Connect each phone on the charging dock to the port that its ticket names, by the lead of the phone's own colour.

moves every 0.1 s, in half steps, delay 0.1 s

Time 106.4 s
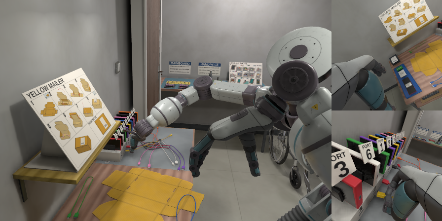C521 R450703605470595498499502600000t524552634i527568636m509555579e560603624 L539588384499600500600501493119t521514652i530370654m506370654e624606317

R490504490502524501500t503517489i504484490
R489504489500520500500t503519488i504482489
R487504490500516500500t504521486i505480487
R487500495500512503500t504523484i505478485
R487500497502506501500t505525482i506476483
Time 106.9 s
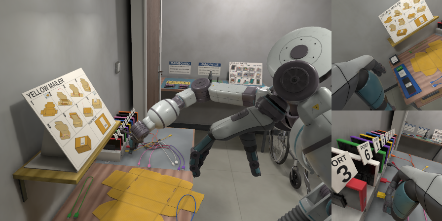C521 R450703603469595503517502599000t524553634i527568636m509555579e556605619 L539587384499600500600501492119t521514652i530370654m506370654e624606317

R486500499500502500500
hold
hold
R490500500500500500500
R496500499
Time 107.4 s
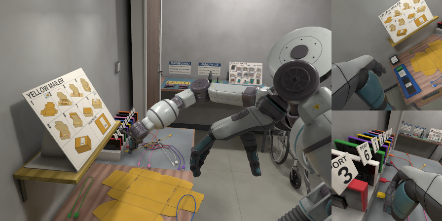C521 R450703603468595505520502598000t524553634i527568636m509555579e555605618 L539587384499600500600501492119t521514652i530370654m506370654e624606317

R504502498
R512502497
R514500498
R511498499t504522485i505479486m500501499
Rt503518488i504482489m500501498
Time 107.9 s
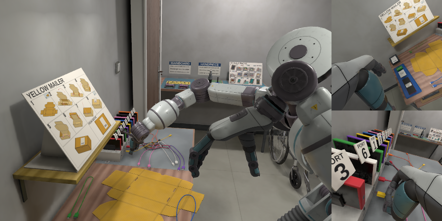C521 R451703602468595505520502598000t524553634i527568636m509555579e556605619 L538588384500600500600500493119t521514652i530370654m506370654e624606317

Rt502514491i503486492m500501497
Rt502512493i503488493m500500499
Rm500500501
hold
hold
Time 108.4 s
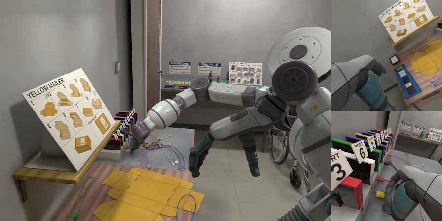C521 R452703602468595505520502598000t526553634i530568636m509556577e556605620 L539588384500600500600501493119t521514652i530370654m506370654e624606317

Rm500499501
hold
Rt499513492
Ri499487492
Rt500514491
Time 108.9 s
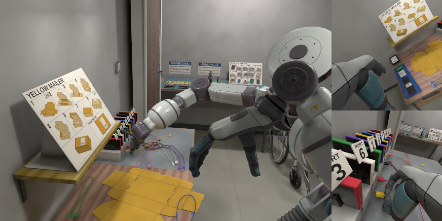C521 R452703602468595505520502598000t527552634i531568636m509556578e556605620 L539588384499600500600501493119t521514652i530370654m506370654e624606317

hold
Rt498515491i497487492
hold
Rt498516490
Ri496487492
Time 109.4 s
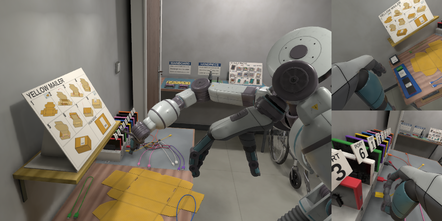C521 R452703602468595505520502598000t529552634i535567636m509556578e556605620 L539588384499600500600501493119t521514652i530370654m506370654e624606317

R502500501503500500500
R502500501508500499500i498485491
R504502501518500496500t502514491i503486492
R504502501528502494500t502513492i502488492
R504502501532502495500t501514492i501486492
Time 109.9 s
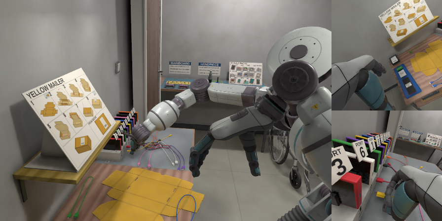C521 R453703603470594513520493598000t524552634i528568636m509556578e555605618 L539587384499600500600501493119t521514652i530370654m506370654e624606317

R506502502533502493500t503517490i504484490e466504456
R505502504528502494500t501519487i500482488
R502500501518500496500t500519488i499483489m500500501
R502500501510500500500t503519488
Rt502515491i503486491m500501500
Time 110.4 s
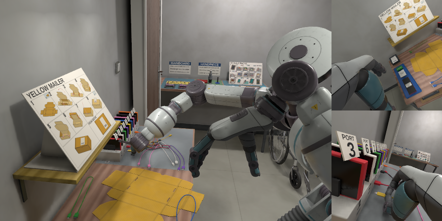C521 R454703604474590534520471594000t524553634i527568636m509555579e548606609 L539588384500600500600501493119t521514652i530370654m506370654e624606317

Rt502513492i503488493
R499500502
hold
hold
hold
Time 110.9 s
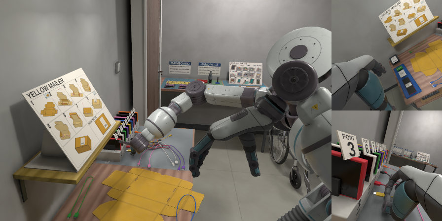C521 R454703604473590535520470593000t527552634i531568636m509556578e548606609 L539588384499600500600501493119t521514652i530370654m506370654e624606317

Rt499510494i498491495
Rt498508495i497493496
R500500500496500499500t499506496i498494496
R502500501490500500500t500504498i500496498
R503500502480500502500t500503499i500498499m500499504
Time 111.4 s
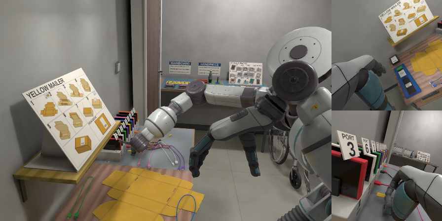C521 R454703604473591533520471594000t524552634i527569636m509556578e548606609 L539588384499600500600501493119t521514652i530370654m506370654e624606317

R503500502472500503500m500498507
R503498502466500504500t500503498m500498508
R503498500466500504500m500499506
R503498502466500504500m500500504
R502498501469500504500m500500503
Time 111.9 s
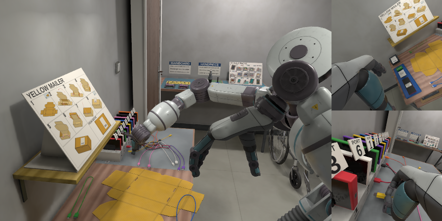C521 R455704604471595510521497598000t524551635i527569637m509554588e555605618 L539588384499600501600501492119t521514652i530370654m506370654e624606317

R502498501476500504500
R502498501483500502500
R502500501
hold
hold
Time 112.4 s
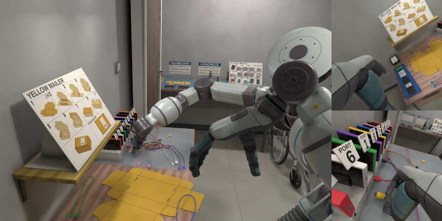C521 R455703603469595494521512597000t524551635i527569637m509554590e561605625 L539587384499600500600501493119t521514652i530370654m506370654e624606317

hold
Rt501504498i501496498
Rt501507496i501493496m500500499
Rt501511494i502489494m500500497
Rt502514492i503487493m500500496
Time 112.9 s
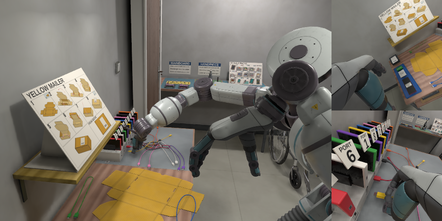C521 R455703603469595495521512597000t524552634i527569636m509554589e561605625 L539588384499600500600501493119t521514652i530370654m506370654e624606317

R498500499506498499500m500500496
R498500499514496498500m500500496
R497498498524494498500m500500496e478488476
R497498498532494497500m500500496
R494496498535492497500t500515491i500486492
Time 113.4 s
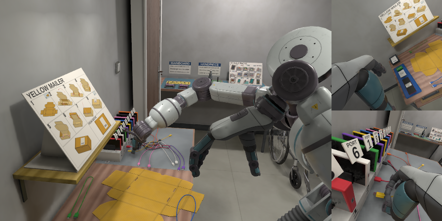C521 R454703604470595505518500598000t526552634i530568636m509554582e558604622 L539587384499600500600501493119t521514652i530370654m506370654e624606317

R497502498535492497500m500501497
R496500499527494498500t500514491
R497500500518496499500m500502498
R499500502510498500500t500513492i500487493
hold
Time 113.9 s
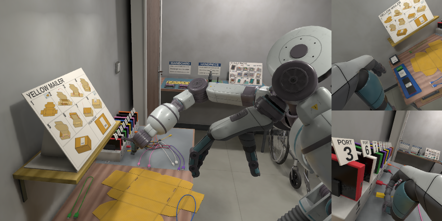C521 R453703604470592526512477597000t526552634i530568636m509556578e552604614 L539588384500600500600501493119t521514652i530370654m506370654e624606317

hold
hold
R496502502500498500500
R493502502
R490502503500498500500
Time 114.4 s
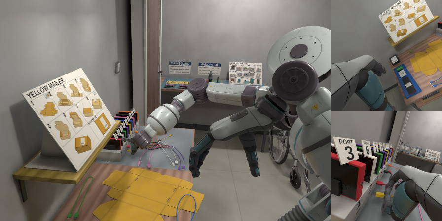C521 R453703605470592526511476596000t527552634i531568636m509556578e552604614 L539588384499600500600501493119t521514652i530370654m506370654e624606317

R492500501
R492500501
R490500500
R490500500500506500500
R492500497500512500500
